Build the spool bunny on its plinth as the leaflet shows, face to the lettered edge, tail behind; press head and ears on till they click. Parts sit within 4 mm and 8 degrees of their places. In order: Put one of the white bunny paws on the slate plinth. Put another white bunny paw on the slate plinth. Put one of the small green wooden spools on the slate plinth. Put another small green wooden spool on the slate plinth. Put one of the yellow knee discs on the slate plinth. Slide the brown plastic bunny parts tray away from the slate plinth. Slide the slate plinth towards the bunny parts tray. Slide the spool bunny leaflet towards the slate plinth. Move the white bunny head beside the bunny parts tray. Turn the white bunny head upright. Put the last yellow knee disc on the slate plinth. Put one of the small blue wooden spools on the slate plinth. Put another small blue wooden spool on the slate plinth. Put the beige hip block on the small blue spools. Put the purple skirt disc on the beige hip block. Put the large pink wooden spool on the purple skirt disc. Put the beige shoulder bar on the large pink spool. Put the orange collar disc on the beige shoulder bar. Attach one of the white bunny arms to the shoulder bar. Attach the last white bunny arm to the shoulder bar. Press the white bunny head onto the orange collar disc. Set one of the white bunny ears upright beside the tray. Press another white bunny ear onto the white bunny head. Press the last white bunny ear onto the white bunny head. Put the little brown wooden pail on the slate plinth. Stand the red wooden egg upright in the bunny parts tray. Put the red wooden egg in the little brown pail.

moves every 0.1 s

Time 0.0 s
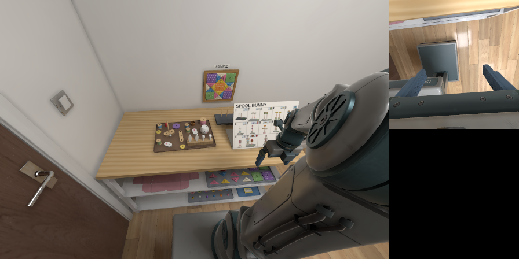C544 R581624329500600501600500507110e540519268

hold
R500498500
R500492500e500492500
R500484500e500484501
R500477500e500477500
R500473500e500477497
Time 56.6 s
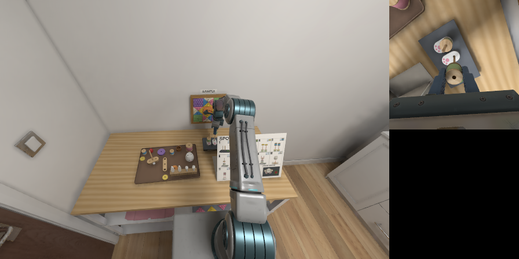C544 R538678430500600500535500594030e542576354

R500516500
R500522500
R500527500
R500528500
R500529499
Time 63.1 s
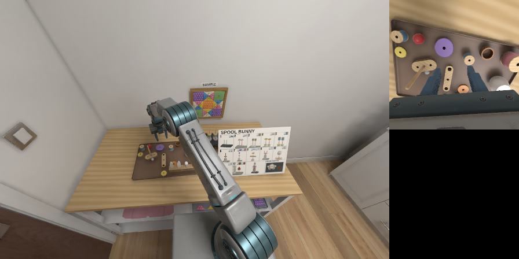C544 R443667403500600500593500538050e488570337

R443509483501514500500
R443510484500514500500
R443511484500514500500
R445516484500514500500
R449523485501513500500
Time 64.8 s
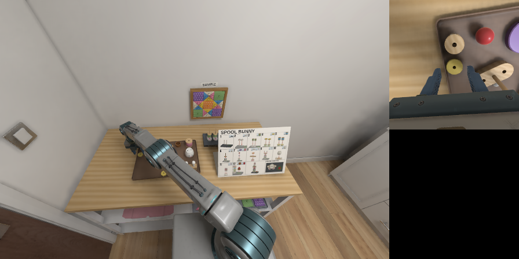C544 R405690392500600501600500506050e466611332

R501512499
R501515499
R500511500
R501507500
hold
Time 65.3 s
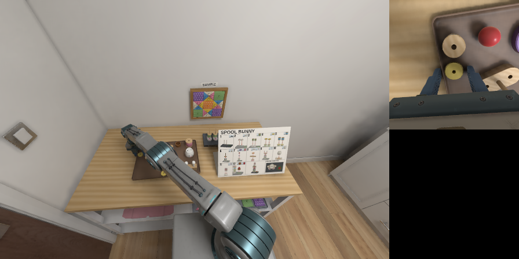C544 R405696392500600501600500506050e466615332

hold
R500499500500500500460
R500499500500500500460
R501500500499500499462
hold
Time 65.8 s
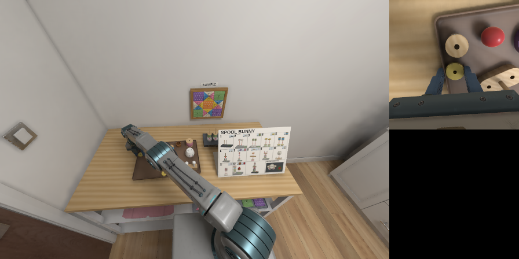C544 R405695392500600500600500507038e466615332

R501500500500501500500
hold
hold
hold
hold
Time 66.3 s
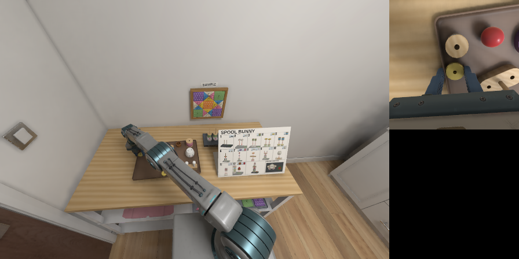C544 R405695392500600500600500507038e466615332

hold
hold
hold
hold
hold
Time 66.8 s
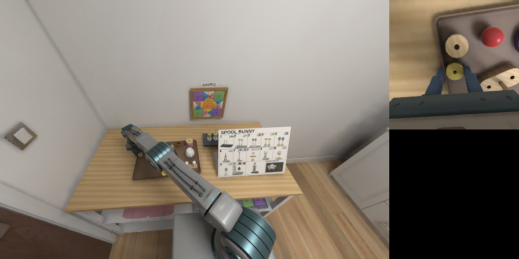C544 R405695392500600500600500507038e466615332

hold
hold
hold
hold
hold
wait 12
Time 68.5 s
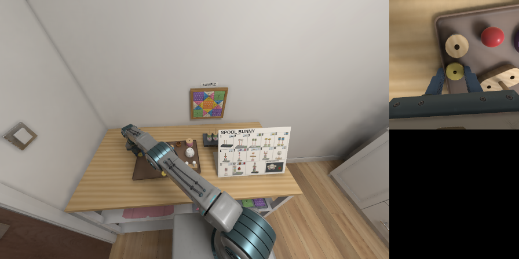C544 R405695392500600500600500507038e466615332

hold
hold
hold
hold
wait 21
R501494500
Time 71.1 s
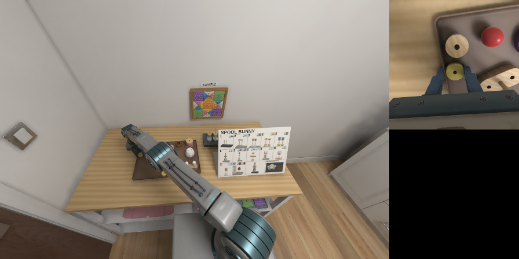C544 R405695392500600500600500507038e466615332

R501487500
R500474500
R501463500
R505453502
R511448504500502500500
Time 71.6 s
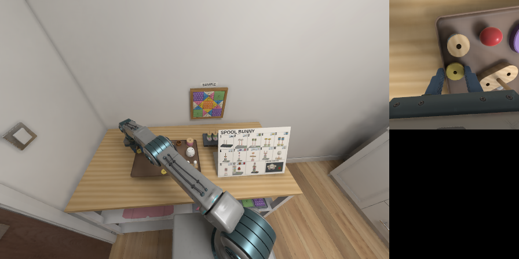C544 R406683392500600500600500507039e466603331

R523449507500503500500
R535457510500504499500
R547470513500505499500
R552481515500505499500
R555490516500504499500
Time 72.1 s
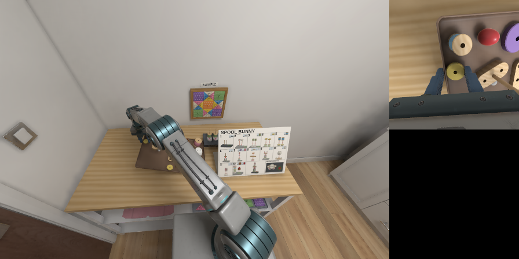C544 R421666396499600500600501502040e476579332

R562496519500505497500
R572500523500506496500
R569499521500506497500e524484507
R565498518500506498500e524486507
R562500517500505496500
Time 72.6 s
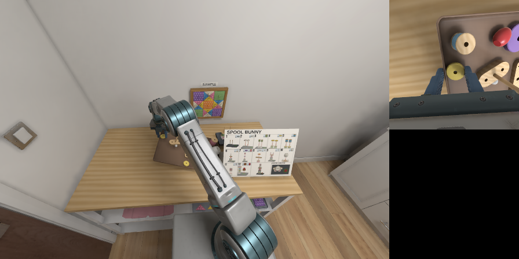C544 R450663406497600500600503495040e489567336

R561499517500505497500
R561499517499504497500
R560499517499504498500
R560499518500504497500
R562499518500504497500
